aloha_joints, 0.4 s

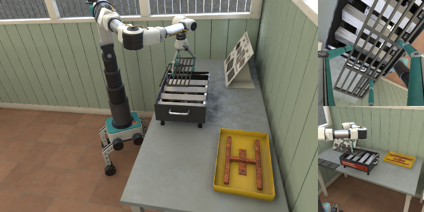R joints 60 81 -64 106 -96 87 54, 420 -408 213, 1 0 -100, -87 49 -1, 152, tips 0 -66 199, 78 46 200, -78 46 200. Torso joints 455. Base. Camera -67 -1710 908, 19 80 -57, 95 -29 -9
[1.044, 1.413, -1.125, 1.855, -1.680, 1.510, 0.944, 0.87, 0.000, -0.066, 0.199, 0.078, 0.046, 0.200, -0.078, 0.046, 0.200, 0.455, 0.000, 0.000, 0.000]

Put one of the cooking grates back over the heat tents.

[0.941, 1.747, -1.189, 1.939, -1.569, 1.297, 0.723, 0.78, 0.000, -0.020, 0.194, 0.012, 0.010, 0.201, -0.011, 0.009, 0.201, 0.455, 0.000, 0.000, 0.000]
